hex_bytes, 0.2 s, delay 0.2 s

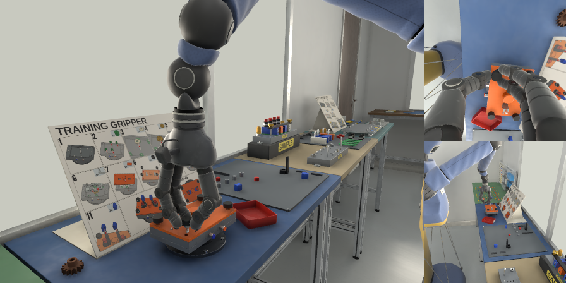R -49 249 524, -3 100 2, -83 -3 55, 11, tips 0 -18 176, 15 16 178, -15 16 178. Base. Camera 342, 0 19 98, 100 1 0

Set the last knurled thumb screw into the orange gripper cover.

7FE80E8097FA82372BFFF800800800800800800800800800800800800
